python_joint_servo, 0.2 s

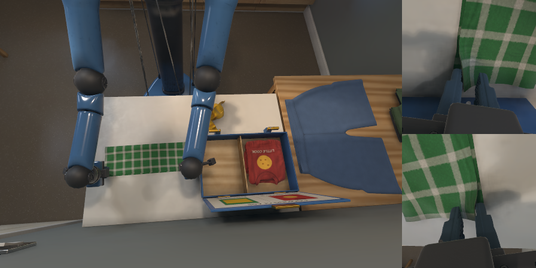R joints 6 41 44 -1 -96 -96, 610 -279 28, -20 0 -98, 98 0 -20, 20. L joints -13 41 43 3 -96 -77, 600 87 29, -20 0 -98, -98 -1 20, 21. Torso joints 681. Base. Camera 751 64 947, -31 9 -95, 6 100 7
right.servo_j([0.108, 0.710, 0.767, -0.024, -1.673, -1.682])
right.gripper.move(0.020)
left.servo_j([-0.222, 0.717, 0.756, 0.048, -1.667, -1.342])
left.gripper.move(0.021)
torso.move(0.681)
base.move(0.000, 0.000, 0.000)

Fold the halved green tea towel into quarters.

right.servo_j([0.111, 0.658, 0.878, -0.013, -1.636, -1.684])
left.servo_j([-0.229, 0.670, 0.860, 0.024, -1.632, -1.335])
